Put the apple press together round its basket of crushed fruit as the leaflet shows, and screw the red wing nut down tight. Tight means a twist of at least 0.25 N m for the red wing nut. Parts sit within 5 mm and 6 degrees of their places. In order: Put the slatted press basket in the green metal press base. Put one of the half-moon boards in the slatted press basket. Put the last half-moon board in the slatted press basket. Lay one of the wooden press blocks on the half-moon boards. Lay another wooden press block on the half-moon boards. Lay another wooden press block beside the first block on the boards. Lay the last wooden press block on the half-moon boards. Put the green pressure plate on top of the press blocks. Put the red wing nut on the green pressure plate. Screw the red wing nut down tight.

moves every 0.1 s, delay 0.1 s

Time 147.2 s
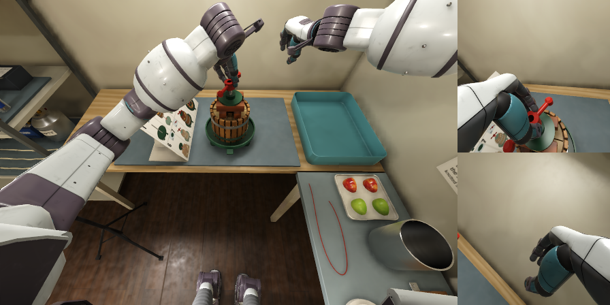C556 R557582421505588546477456587038t522529653i530587655m505587655e645526296 L502597400528595513553496416027t521468652i529423654m505418654e410599325 E506556

L502501501503500507500
L502503501502500505500
L501505500502500503500
L500507499501500502500
L499505500500501501500
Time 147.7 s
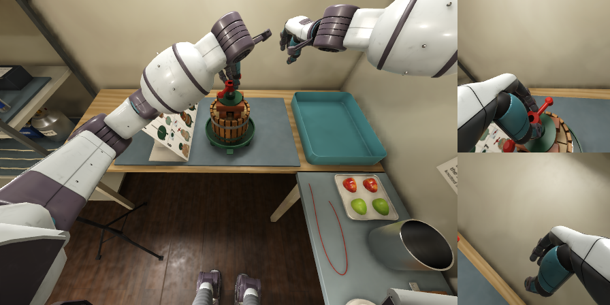C556 R557582421505588546477456587038t522529653i530587655m505587655e645526296 L503599400519597517553504416027t521469653i529424654m506418654e411598326 E506556

L499503500500507500500
L499502500500514500500t500477494i500510497m500510496e480496494
L498502499500523500500
L498502499499529500500
L498502499499531500500
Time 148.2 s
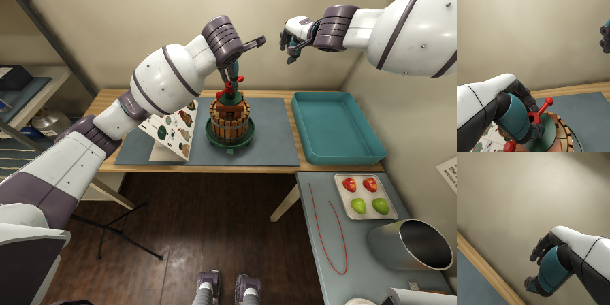C556 R557582422505588547477456587038t522529653i530587655m505587655e645526296 L503600400522597513532505405027t522469653i530424654m506419654e405597325 E506556

L498502499499532499500
L498502499499533499500
L497502500499533499500e476490492
L497501500499531499500
L497500500499529499500t498478494i500511496
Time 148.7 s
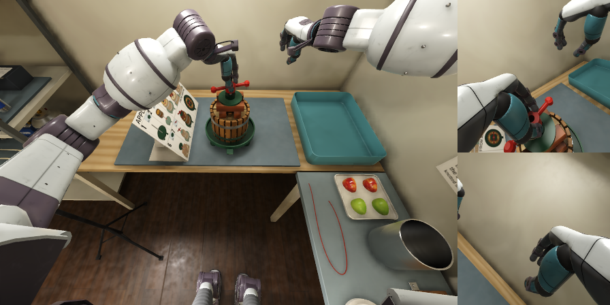C556 R557582421505588546477456587038t522529653i530587655m505587655e645526296 L503600399525597498475505403027t522469653i530424654m506419654e392593320 E506556

L496499500500524500500
L496498500500517500500
L496498500499509499500
L497498501499503499500
hold
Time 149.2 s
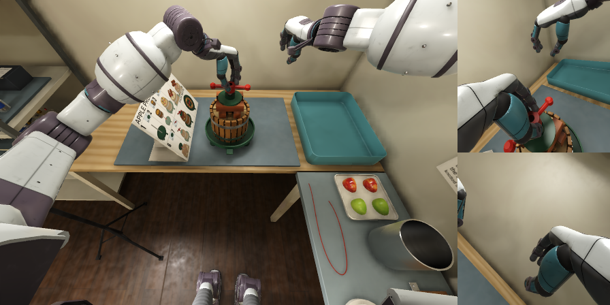C556 R557582421505588546477456587038t522529653i530587655m505587655e645526296 L503600398524597490446505416027t522469653i530423654m506418654e388590319 E506556

hold
L497499501t498484496i500509498m501508497
Lt499494499i500503499m500503499
Lt500501500i500499500m499500500
Lm499500500
Lt500501500i500499500m500499500
Lt500501500
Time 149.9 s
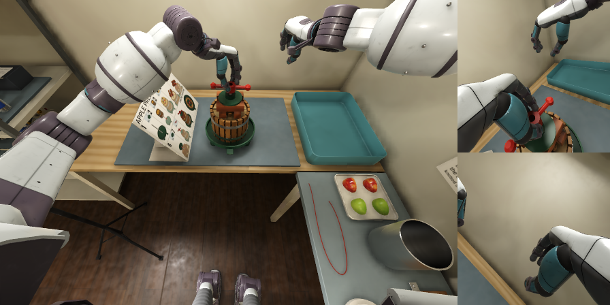C556 R557582421505588547477456587038t522529653i530587655m505587655e645526296 L503600399524597490446505416031t522471653i531421654m505417654e389590319 E506556

L499500500t500503500i500498500m501497500
Lt499507500i499491500m500493500
Lt499508500i499484500m500490500
Lt500510500i499482500m500489500
Lt500510500i500486500m500489500
Lt500511500i500490500m500489500
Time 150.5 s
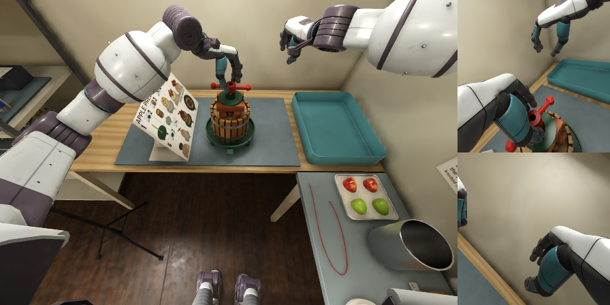C556 R557582421505588546477456587038t522529653i530587655m505587655e645526296 L503600399524597490446505416053t521479653i530406655m506406654e389590319 E506556

Lt500511500i500491500m500489500
Lt500511500i500490500m500489500
Lt500511500i500489500m500489500
Lt500511500i500489500m500489500
Lt500511500i500489500m500489500
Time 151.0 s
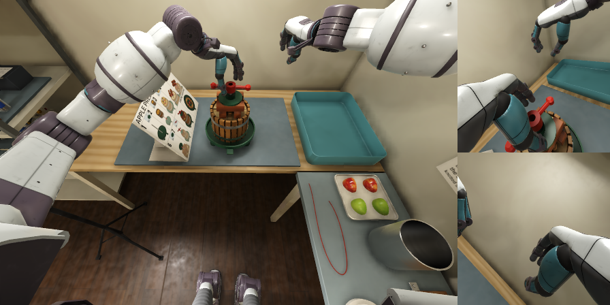C556 R557582421505588546477456587038t522529653i530587655m505587655e645526296 L503600399524597490446505416086t521496653i530389655m506389655e389590319 E506556

Lt500509500i500490500m500489500
Lt500511498i500493500m500489500
Li500495500m500491500
Li500495499
hold
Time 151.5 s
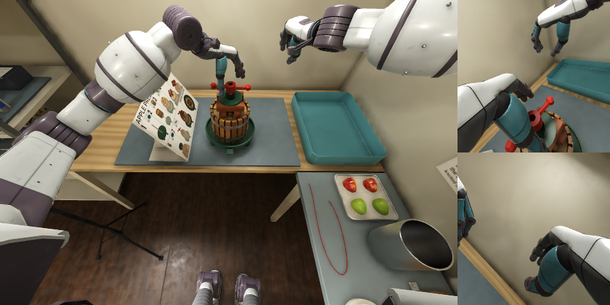C556 R557582421505588546477456587038t522529653i530587655m505587655e645526296 L503600399524597490446505416119t521512652i530374655m505372655e389590319 E506556

hold
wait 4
L500500500502500500500
L500500499504500501500
L501500498507500501500
L501500497509499500500
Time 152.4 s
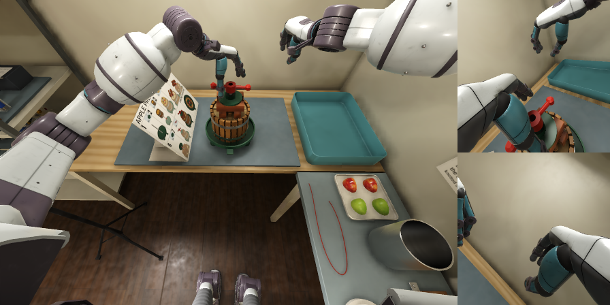C556 R557582421505588546477456587038t522529653i530587655m505587655e645526296 L503600399523597494446507416119t521514651i530370654m505370655e388590319 E506556

L500500496512499500500
L500500496514499501500
L501499496514498501500
L501500496513498500500
L501499496513498500500
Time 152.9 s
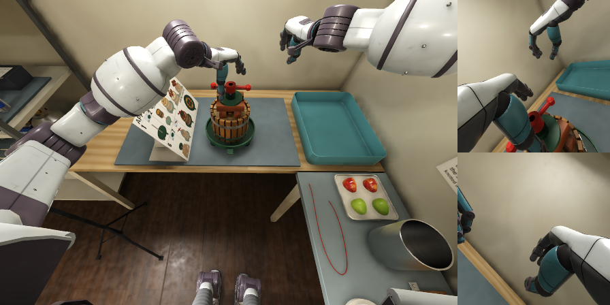C556 R557582421505588546477456587038t522529653i530587655m505587655e645526296 L503599398522596516448525418119t521514651i530370654m505370655e385594314 E506556

L500500496511498501500e493505491
L498499497508499501500
L494499500505499500500
L490500505
L486499513501500500500
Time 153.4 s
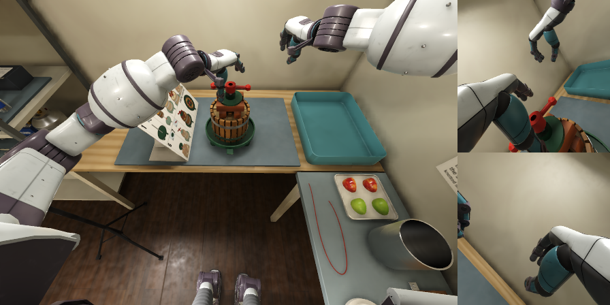C556 R557582422505588546477456587038t522529653i530587655m505587655e645526296 L501599398520593531450537422119t521514651i530370654m505370655e381596310 E506556

L486498523
L489499531
L500499540
L512500543
L529500537
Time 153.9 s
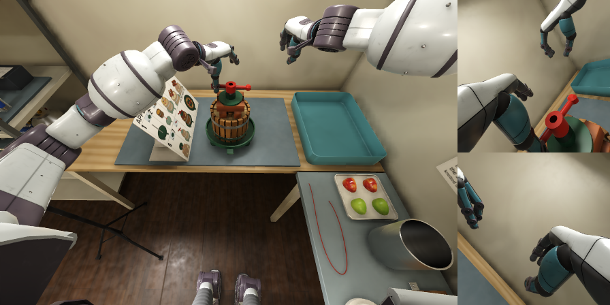C556 R557582422505588547477456587038t522529653i530587655m505587655e645526297 L498598413520593531450537422119t522516651i530370654m505370655e382594312 E506556

L541499525t500498501
L547499506e537504520
L546498487t502497501e530506513
L535498470t503497501e517510503
L520499459e504512495
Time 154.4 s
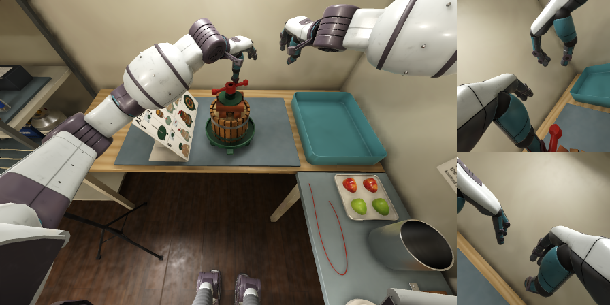C556 R557582421505588546477456587038t522529653i530587655m505587655e645526296 L518598418520593531450537422119t520513652i530370654m505370655e399595323 E506556

L498500457e486510487
L481500462e474505482
L465499476t501502499e465499480
L458499491t500503499e462493480
L458501511
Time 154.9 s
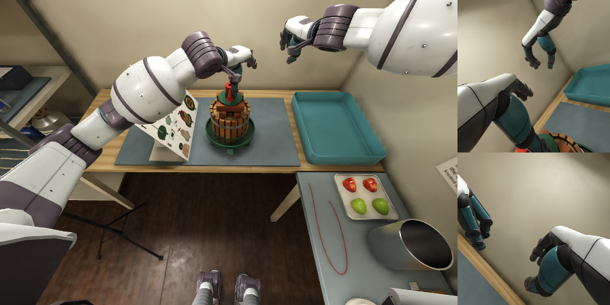C556 R557582421505588547477456587038t522529653i530587655m505587655e645526296 L511597401520592533450538422119t523511652i530370654m506370655e392598317 E506556

L465499529
L479499543t498502499
L496500548t497500499
L516500544
L532500534t498496500
